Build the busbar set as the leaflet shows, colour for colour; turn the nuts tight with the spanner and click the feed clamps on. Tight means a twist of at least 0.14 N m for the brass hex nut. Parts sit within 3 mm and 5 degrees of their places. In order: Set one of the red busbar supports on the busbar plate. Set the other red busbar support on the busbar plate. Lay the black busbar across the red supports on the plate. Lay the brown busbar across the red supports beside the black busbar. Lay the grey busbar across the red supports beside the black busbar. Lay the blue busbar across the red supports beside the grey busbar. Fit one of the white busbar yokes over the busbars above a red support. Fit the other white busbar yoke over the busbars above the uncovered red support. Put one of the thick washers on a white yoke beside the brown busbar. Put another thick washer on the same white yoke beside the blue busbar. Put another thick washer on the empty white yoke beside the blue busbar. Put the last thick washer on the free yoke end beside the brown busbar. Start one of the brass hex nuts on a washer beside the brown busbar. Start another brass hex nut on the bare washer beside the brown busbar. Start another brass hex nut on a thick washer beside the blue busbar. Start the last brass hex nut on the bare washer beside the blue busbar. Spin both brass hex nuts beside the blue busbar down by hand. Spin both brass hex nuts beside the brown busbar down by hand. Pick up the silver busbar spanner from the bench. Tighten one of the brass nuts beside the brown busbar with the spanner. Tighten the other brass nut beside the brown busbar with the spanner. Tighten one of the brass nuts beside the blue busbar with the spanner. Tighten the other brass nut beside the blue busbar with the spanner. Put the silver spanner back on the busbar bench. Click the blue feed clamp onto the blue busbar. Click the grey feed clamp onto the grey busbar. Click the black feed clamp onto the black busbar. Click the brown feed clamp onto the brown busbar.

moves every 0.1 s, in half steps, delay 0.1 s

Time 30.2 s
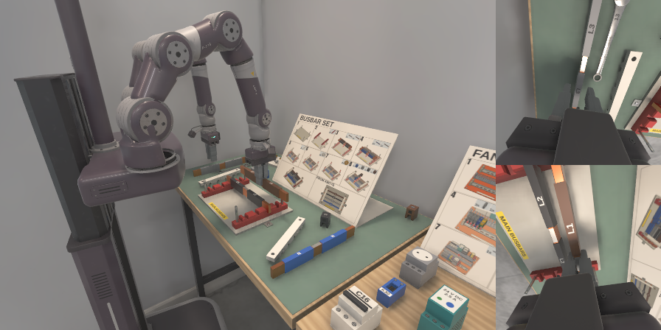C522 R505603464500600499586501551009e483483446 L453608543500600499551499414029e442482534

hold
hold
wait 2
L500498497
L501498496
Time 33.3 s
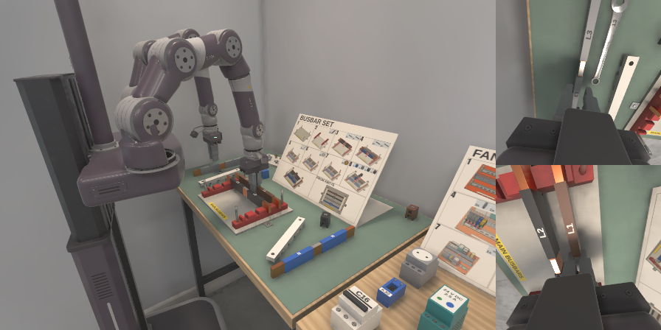C522 R500614472500600500586500552009e483492454 L459610546500600499551499414022e445484535

R498500499500500500512 L538532520502500501500
L520532510
L504530501
L497528498
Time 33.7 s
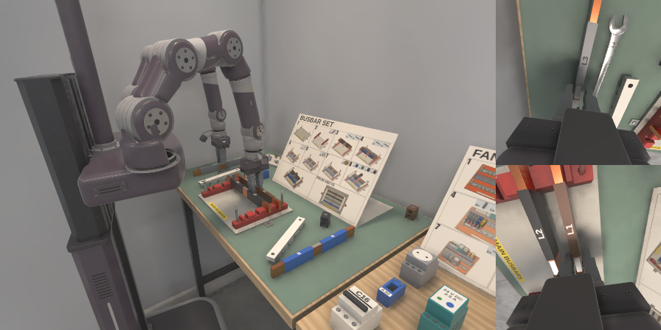C522 R500614473500600500586500552021e483492454 L463617548499600499551500414022e450491537

R498496496 L497526498
R500486497 L500514497
R500472497 L500502497500500500477
R498464499
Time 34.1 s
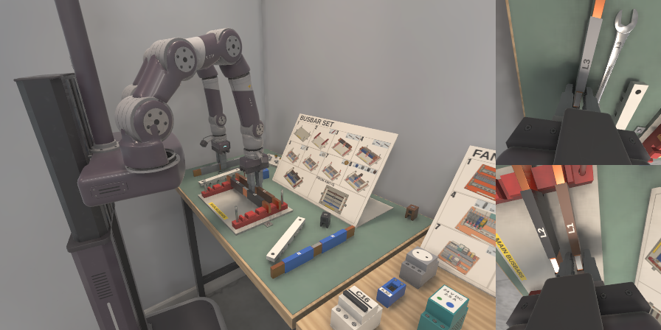C522 R501610473500600500586500552021e482489453 L463621548499600499551500414009e451495538

R499458494500502500508
R506454472500514500500
R515450445502528501500
R524462416502542501500
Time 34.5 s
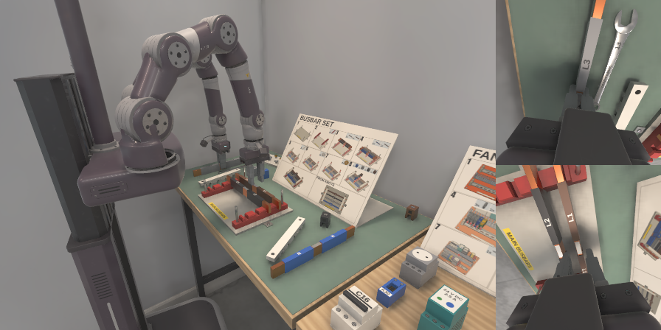C522 R502601467500600500591500542029e480481446 L463621548499600499551500414009e451495538

R532476395499554502500
R536486385499560502500 L500490497
R536492385498562499500 L499478494501502498500
R536502383498562499500 L504452478501512498500
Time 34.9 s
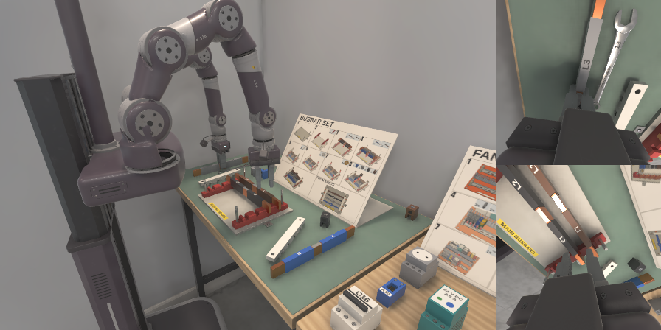C522 R510598443500600501600500499029e485476430 L463620548500600500550500413009e451493538

R533510383497560500500 L508432451500526500500
R534512381497560500500 L512426425500542500500
R535514380498562499500 L516432406500552500500
R536516383498562499500 L517440398499556502500
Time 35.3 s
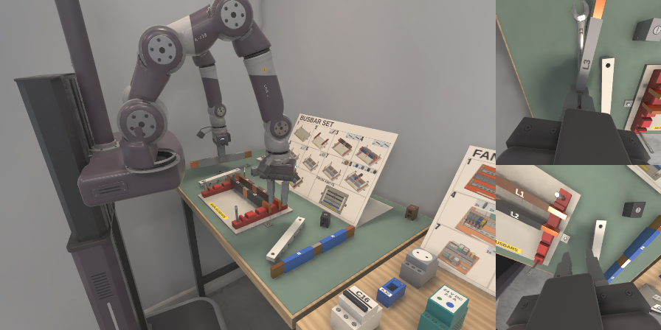C522 R518600418500600501589501455029e492478414 L466606534500600500523500403009e450480524

R536516383498562499500 L517444398499556502500
R532514387498558499500 L518452397500558500500
R529514398497554500500 L519462395498560499500
R523520423497540500500 L517480394497560500500
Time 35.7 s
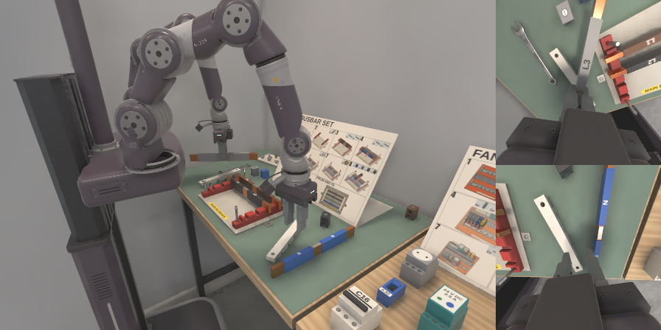C522 R526604393499600501558501419029e496483398 L470596508499600501472500404009e449472506

R514524451498526499500 L518496392499562502500
R506518475498514499500 L520506391498564499500
L520510391498562499500
L516514396497560500500
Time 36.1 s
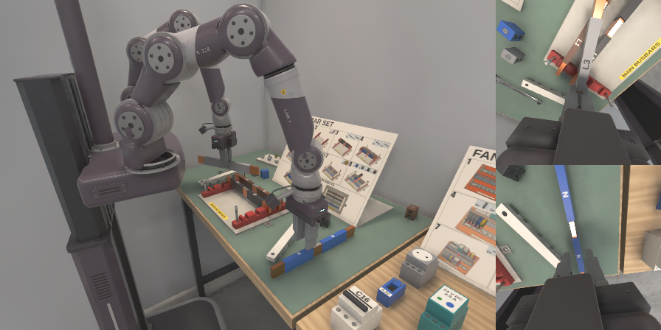C522 R528607388499600501551501414029e498487394 L474598487499600501435500424009e452474489

L515514407497554500500
L513518431498540499500
L509520457498524499500
L502512480498512499500
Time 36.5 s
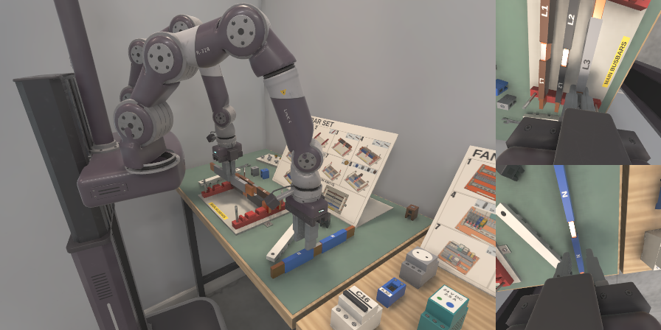C522 R528607388500600500551501414029e498487394 L477604471499600501414499449009e456480479

hold
Le508498496
hold
hold
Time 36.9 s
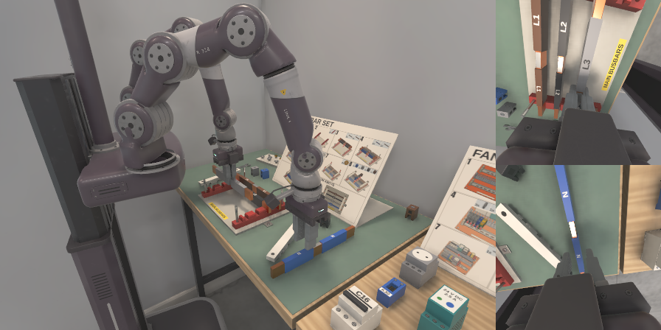C522 R528607388500600500551500414029e498487394 L477604471499600500414499449009e457480478

hold
hold
R498496503
R496496505 L498494503
hold
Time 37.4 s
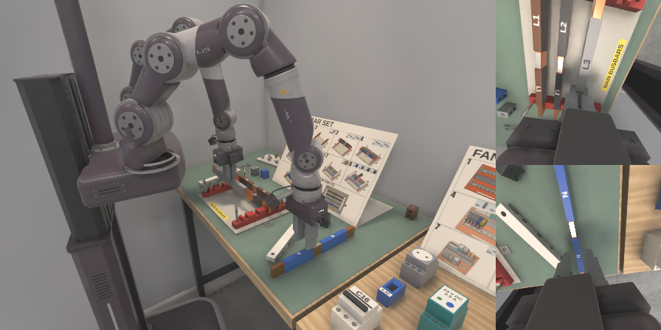C522 R528607388500600500551500414029e498487394 L478604471499600500414499449009e457480478

hold
hold
L510500480
L521510461
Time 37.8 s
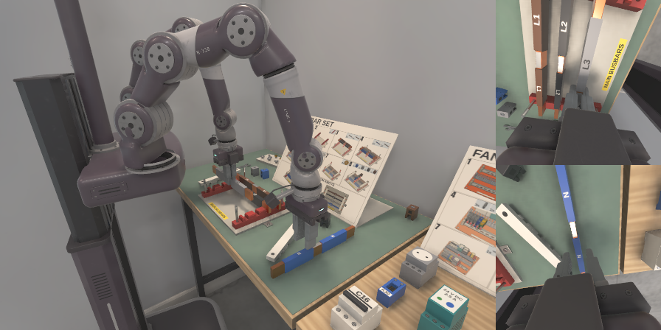C522 R528607388500600500551500414029e498487394 L479605470499600500414499449009e457481477

L522520459
L515524469498500499500
L506514485
L500502497
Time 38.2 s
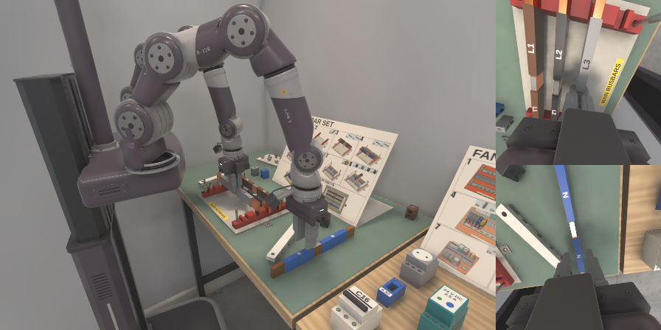C522 R528607388500600500551501414029e498487394 L483610463499600500414499449009e460487472

L499502502
L497506500
L497510500
L497510500
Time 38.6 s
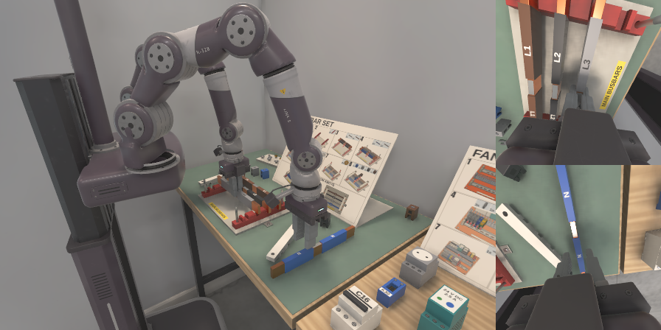C522 R528607388500600500551500414029e498487394 L483613463499600500414499449009e462489471

hold
hold
hold
hold
R518504513 L499498502
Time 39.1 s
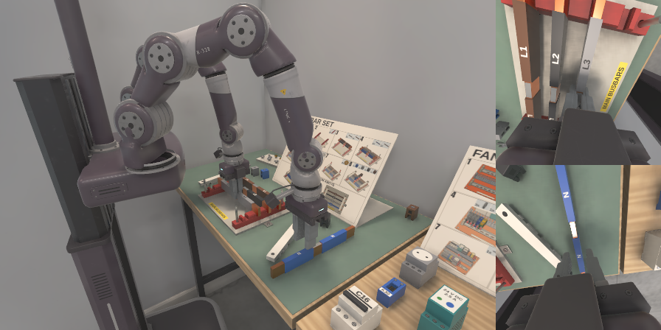C522 R528607388500600500551500414029e498487394 L483614463499600500414499449009e462490471

R537514527 L499502502
R541524529
R532530523 L497500500500500500512
R515532513
